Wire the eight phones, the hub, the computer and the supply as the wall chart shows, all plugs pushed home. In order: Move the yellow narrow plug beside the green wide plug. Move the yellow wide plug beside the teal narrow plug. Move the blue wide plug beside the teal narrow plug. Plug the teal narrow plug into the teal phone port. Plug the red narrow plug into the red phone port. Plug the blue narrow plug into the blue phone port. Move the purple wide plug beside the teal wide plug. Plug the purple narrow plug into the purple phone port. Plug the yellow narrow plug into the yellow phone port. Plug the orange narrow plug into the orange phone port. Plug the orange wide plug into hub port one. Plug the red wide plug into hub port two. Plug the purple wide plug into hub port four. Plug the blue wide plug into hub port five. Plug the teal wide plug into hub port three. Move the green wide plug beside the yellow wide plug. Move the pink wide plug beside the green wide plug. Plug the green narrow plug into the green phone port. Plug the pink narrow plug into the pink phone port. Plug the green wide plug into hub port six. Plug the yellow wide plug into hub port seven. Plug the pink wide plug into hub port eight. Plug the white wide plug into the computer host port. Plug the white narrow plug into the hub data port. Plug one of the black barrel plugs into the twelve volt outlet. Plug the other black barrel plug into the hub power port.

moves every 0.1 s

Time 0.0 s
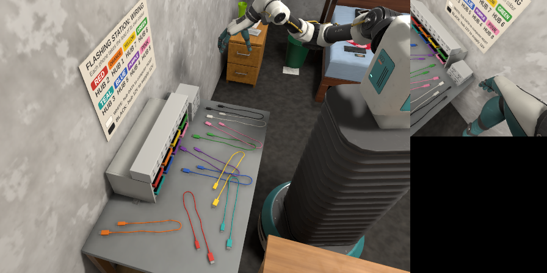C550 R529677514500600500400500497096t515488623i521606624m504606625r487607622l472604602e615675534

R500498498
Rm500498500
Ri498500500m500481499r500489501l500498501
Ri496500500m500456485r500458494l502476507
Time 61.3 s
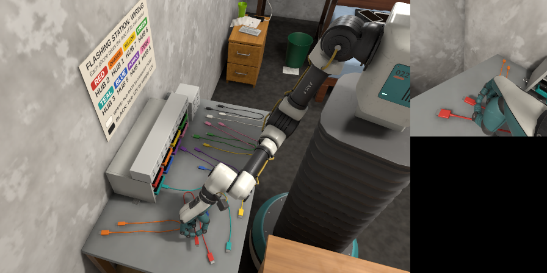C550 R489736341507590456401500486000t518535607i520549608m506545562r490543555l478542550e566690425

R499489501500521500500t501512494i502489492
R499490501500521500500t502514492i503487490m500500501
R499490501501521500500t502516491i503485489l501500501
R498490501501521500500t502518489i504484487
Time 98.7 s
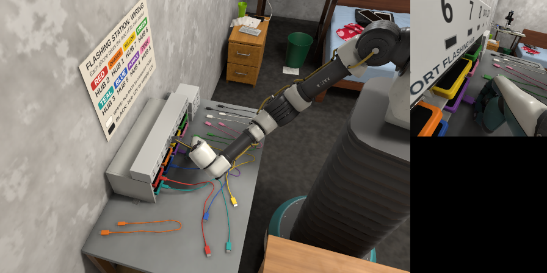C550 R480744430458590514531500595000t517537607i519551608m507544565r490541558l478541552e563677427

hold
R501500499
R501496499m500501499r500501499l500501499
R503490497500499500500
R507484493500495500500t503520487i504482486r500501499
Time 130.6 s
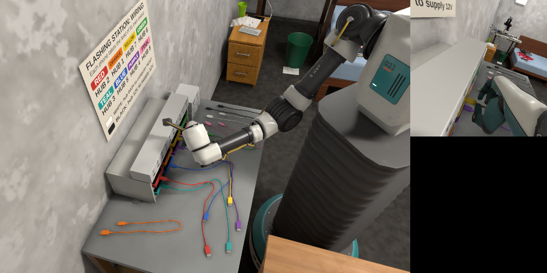C550 R479723430466593513531498595006t517532606i518562607m506544569r490540564l479539557e564679423

R506495498t501494500i499504500m500499504r500500502l500500503
R508491497t500499500r500500501
R512486496i500499500m500500502
R516483495
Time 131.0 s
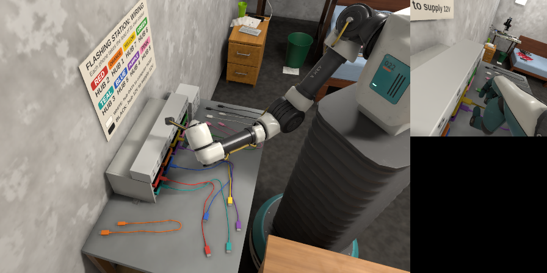C550 R482720429466593513531498595011t518528606i517566607m506543574r490540566l478539559e567680422

R516484496t500501500
R513487496
R508493498
hold
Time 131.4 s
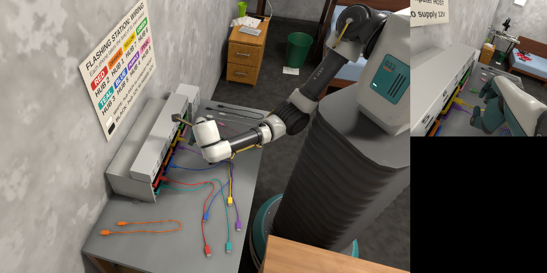C550 R487715427466593512531499595010t518529606i518565607m506543575r490540566l478539559e570682422

R501498500
hold
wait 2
B498502504
B493508518
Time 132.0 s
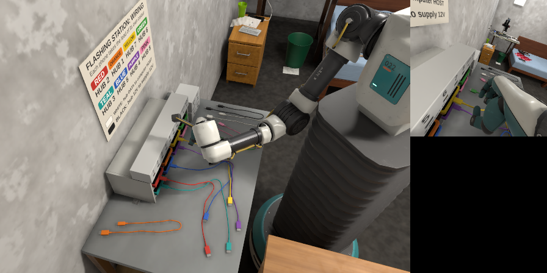C550 R487715427466593513531498595010t518529606i518565607m506543575r490540566l478539559e571682421

B486517536
B480523550
B476527559
B476527559
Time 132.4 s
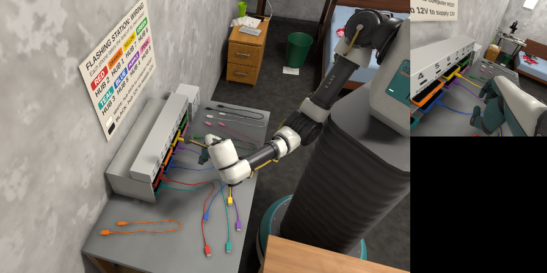C550 R497715402464593508517498599010t518529606i518565607m506543575r490540566l478539559e581682409

B478524552
B484517539
B492509522
hold
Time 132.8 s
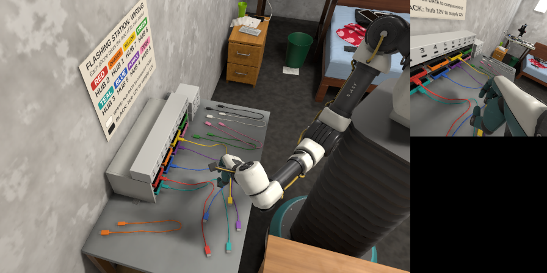C550 R510714383463593503505498600010t518529606i518565607m506543575r490540566l478539559e590682399

hold
hold
hold
hold
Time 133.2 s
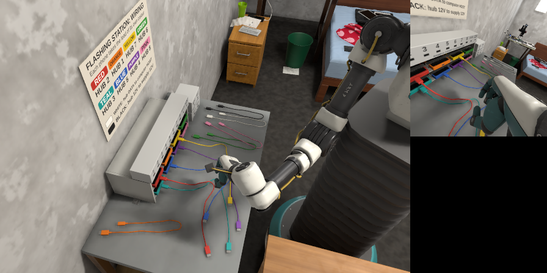C550 R508715383464593503505498600010t518529606i518565607m506543575r490540566l478539559e590682399

hold
hold
hold
hold
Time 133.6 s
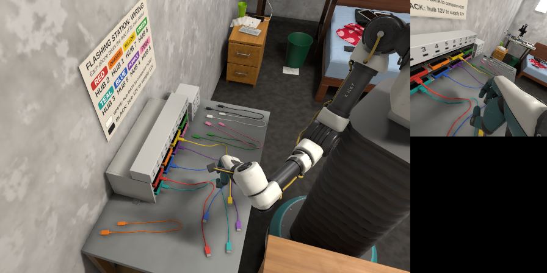C550 R508715383464593503505498600010t518529606i518565607m506543575r490540566l478539559e590682399

hold
R502494499500497501500
R502489498500494501500
R502484498500490501500
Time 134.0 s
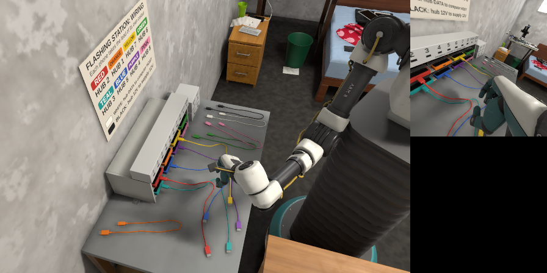C550 R508713383463593502501498600010t518529606i518565607m506543575r490540566l478539559e591683400

R501480497500486502500
R501477496499484502500
R501475496499484502500
R501475496499484502500
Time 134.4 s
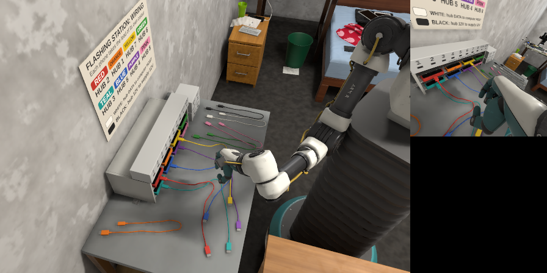C550 R508705381461592493479499598010t518529606i518565607m506543575r490540566l478539559e595685402

R501476496499483502500
R501476496499483502500
R501476496499484503500
R501478496499486502500
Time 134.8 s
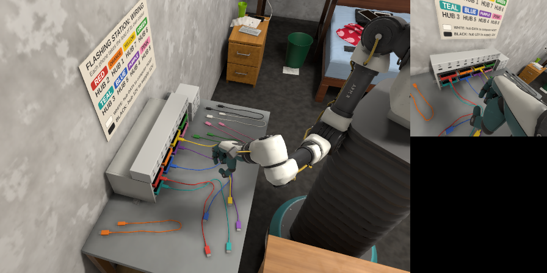C550 R508695379462591482456500590010t518529606i518565607m506543575r490540566l478539559e598687404

R501482497499488501500
R501486498499491501500
R501490498500494501500
hold
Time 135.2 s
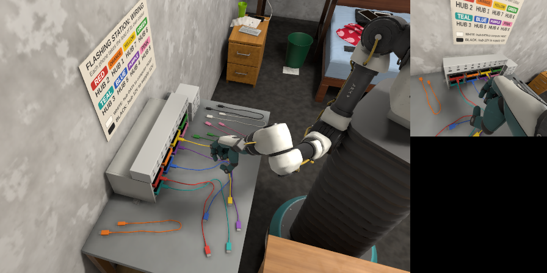C550 R508689378464590476444500583010t518529606i518565607m506543575r490540566l478539559e598687406

hold
hold
hold
R495503495499498500500
R488508489499495500500
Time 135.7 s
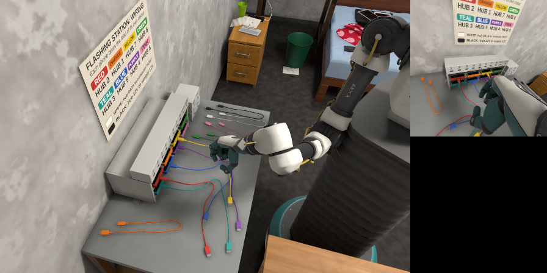C550 R507690377464590475443500582010t518529606i518565607m506543575r490540566l478539559e597687406

R480514481500491500500
R473519475500488500500
R469522472500487500500
R468523471500487501500
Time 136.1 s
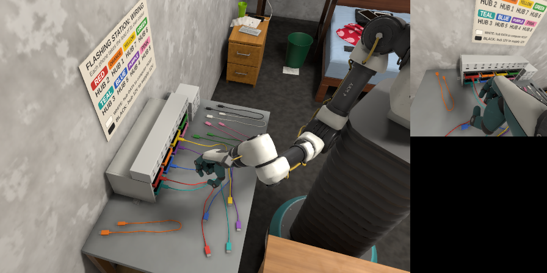C550 R496698367469590470431500572010t518529606i518565607m506543575r490540566l478539559e591684405

R469523471500487501500
R469523470500487501500
R468522471499487501500
R469522472499487500500
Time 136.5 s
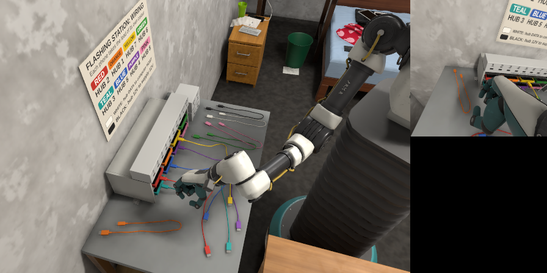C550 R484707356474590466420500560010t518529606i518565607m506543575r490540566l478539559e582678400

R472519475499488500500
R476516478500490501500
R483512483500493501500
R489507489500495501500
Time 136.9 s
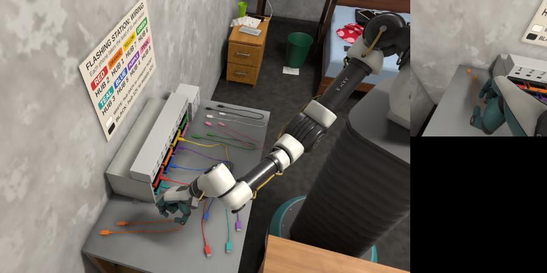C550 R472717345480590462411500546010t518529606i518565607m506543575r490540566l478539559e573669394

R495502495
hold
hold
R502498500
hold
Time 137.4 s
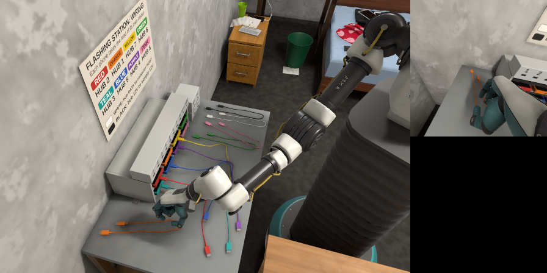C550 R470718344481590461410500544010t518529606i518565607m506543575r490540566l478539559e571666393

R502498499
hold
R502498499
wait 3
R501497501
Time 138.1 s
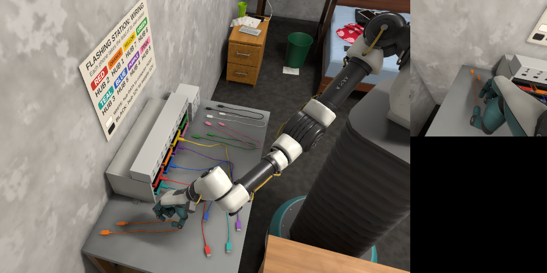C550 R470718343481590461410500544010t518529606i518565607m506543575r490540566l478539559e572666392

R501497503 B500500502
R501498505 B500499503
R501499506500501500500 B500498505
R501498508 B501498507
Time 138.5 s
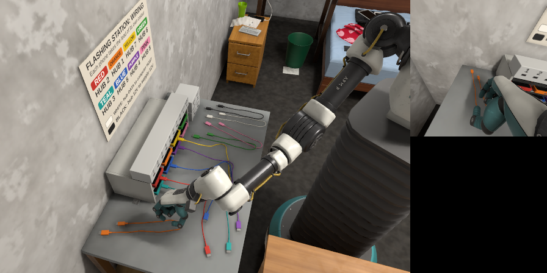C550 R470718343481590461410500543010t518529606i518565607m506543575r490540566l478539559e571667393

R501498510500502500500 B501498508
R500498511500502500500 B501497510
R500498513500503500500 B501497512
R499497516500503500500 B501496513
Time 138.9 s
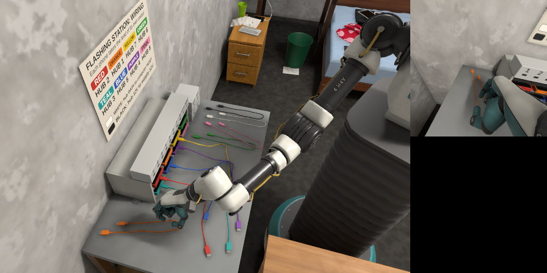C550 R470717343481590461410500543010t518529606i518565607m506543575r490540566l478539559e571669394

R500498517500503500500 B501496514
R500498519500503500500 B501495515
R500498520500503500500 B502495517
R499498522500504500500 B502495518
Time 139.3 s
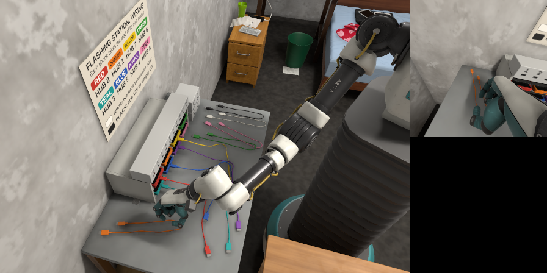C550 R470717344481590461410500543010t518529606i518565607m506543575r490540566l478539559e570673396

R499499522500504500500 B502495519
R500498523500504501500 B502494520
R500498525500504501500 B502493521
R499498526500505500500 B502493522
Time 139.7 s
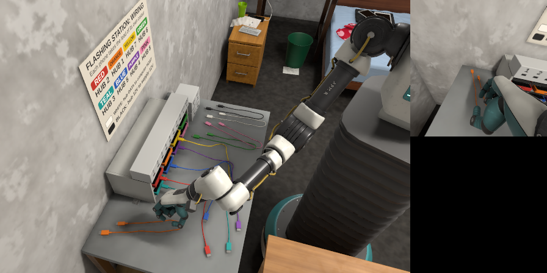C550 R471717343481590460410499543010t518529606i518565607m506543575r490540566l478539559e568677400

R498498527500505500500 B502494523
R499498526500505500500 B502494523
R500498527500505500500 B502493524
R499498528500505500500 B502493524
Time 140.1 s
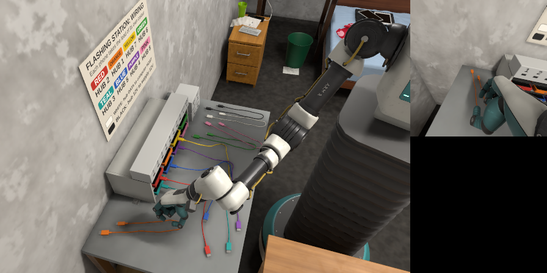C550 R471717343481590460410500543010t518529606i518565607m506543575r490540566l478539559e565680403

R498499529500505500500 B502493524
R499498529500505500500 B502493524
R499498529500505500500 B502493525
R499498528500505500500 B502493524
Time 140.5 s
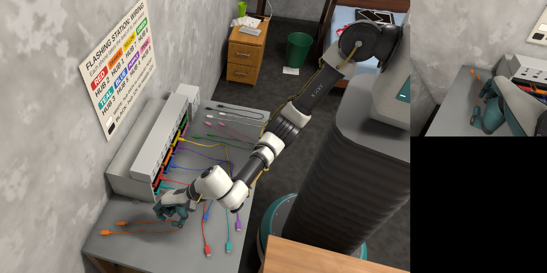C550 R471718343481590460410500543010t518529606i518565607m506543575r490540566l478539559e561682408

R499498527500505500500 B502493524
R499498528501505500500 B502493524
R499498527500505500500 B502493523
R498498526500504500500 B502493522
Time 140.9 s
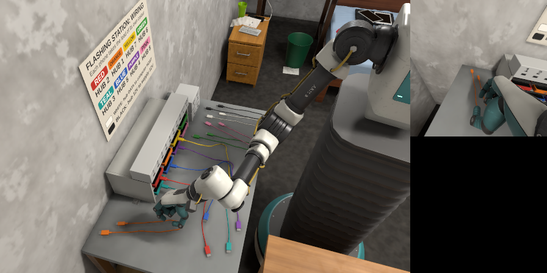C550 R471718343481590461410500543010t518529606i518565607m506543575r490540566l478539559e556683413

R498499525500504500500 B502494521
R499499524500504500500 B502494521
R500498523500504500500 B502494520
R500498522500504500500 B502495519
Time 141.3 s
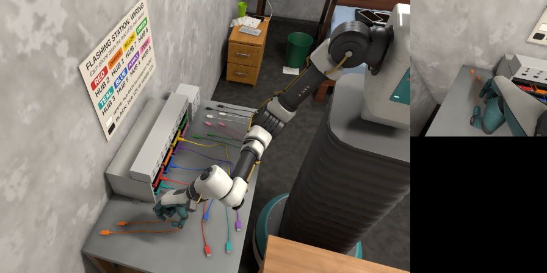C550 R471717343481590460410500543010t518529606i518565607m506543575r490540566l478539559e550682417

R499498520501504500500 B502495517
R499498519501504500500 B501495516
R499498517500503500500 B501496515
R499498516500503500500 B501496514
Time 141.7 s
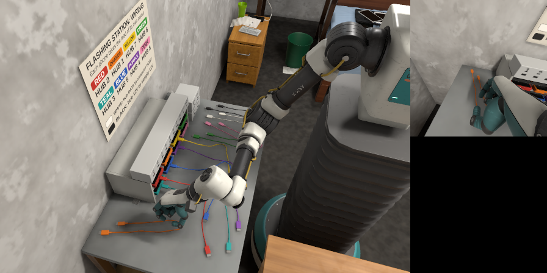C550 R471717343481590460410500543010t518529606i518565607m506543575r490540566l478539559e545681420

R500498514 B501496512
R500499512500502500500 B501497511
R500499511500502500500 B501498509
R501498508500502500500 B501498507
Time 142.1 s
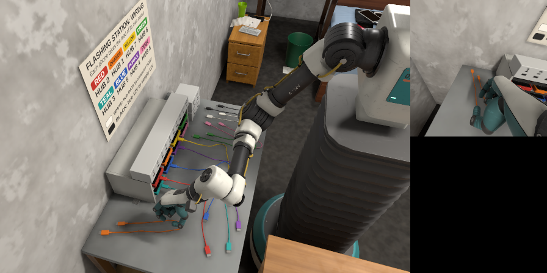C550 R471717343481590460410500543010t518529606i518565607m506543575r490540566l478539559e542679423

R500498506 B501498506
R500498505 B500499504
B500499502
hold
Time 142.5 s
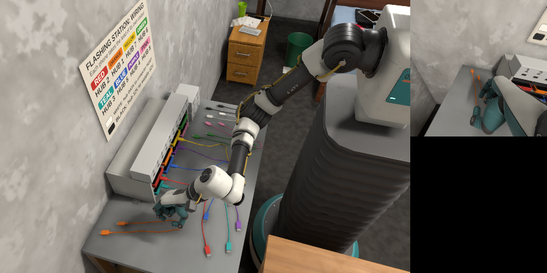C550 R471717343481590460410500543010t518529606i518565607m506543575r490540566l478539559e540678424

hold
R501499500
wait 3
R501498500
Re497501501
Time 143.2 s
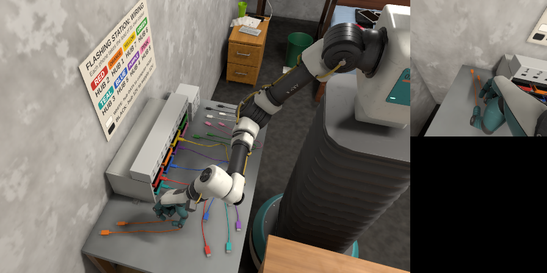C550 R471717343481590460410500543010t518529606i518565607m506543575r490540566l478539559e540678424

Re495503502
R501498500e493506503
Re491507503
Re489508504
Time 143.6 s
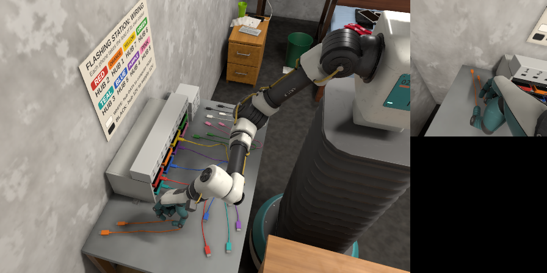C550 R471717343481590460410500543010t518529606i518565607m506543575r490540566l478539559e538680425

Re488509504
Re486508504
Re485507505
Re484506505
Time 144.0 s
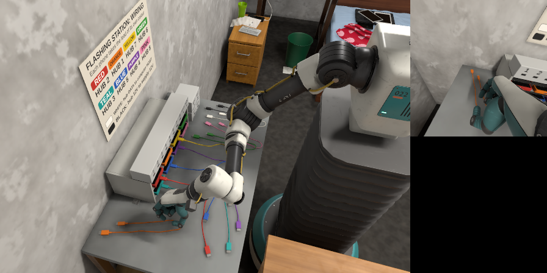C550 R471717343481590460410500543010t518529606i518565607m506543575r490540566l478539559e533684427

Re483505505
Re482503505
Re481500505
Re481497505
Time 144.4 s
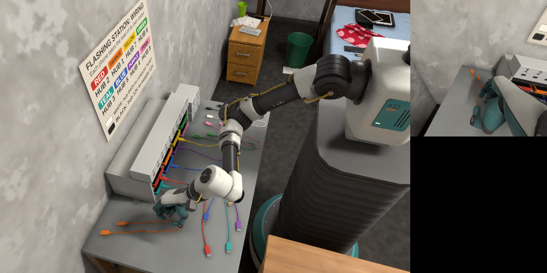C550 R471717343481590460410500543010t518529606i518565607m506543575r490540566l478539559e526687429

Re483495505
R501499500e485493505
Re487492504
Re490492503
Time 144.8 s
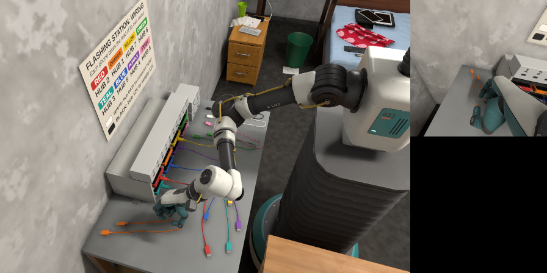C550 R471717343481590460410500543010t518529606i518565607m506543575r490540566l478539559e520685431

hold
Re496497501
hold
hold
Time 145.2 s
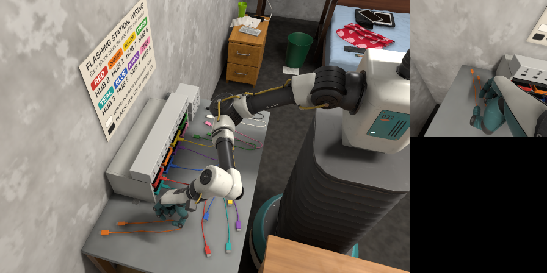C550 R471717343481590460410500543010t518529606i518565607m506543575r490540566l478539559e518683431

hold
hold
R500500500500503500500
R499502499500507500500
R499508499500512500500
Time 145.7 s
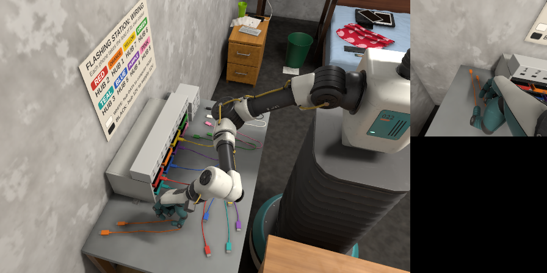C550 R470718343479590461412500547010t518529606i518565607m506543575r490540566l478539559e521688428

R498513498500516500500
R497517498500518500500
R497518498500518501500
R497518499500519501500
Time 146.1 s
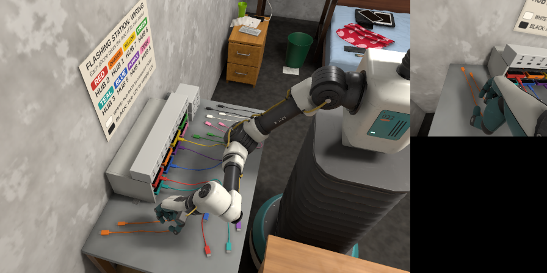C550 R468725343471590467426500567010t518529606i518565607m506543575r490540566l478539559e532703413

R496518499500519500500
R494517500500519500500
R490517501500518500500
R477513505501515501500
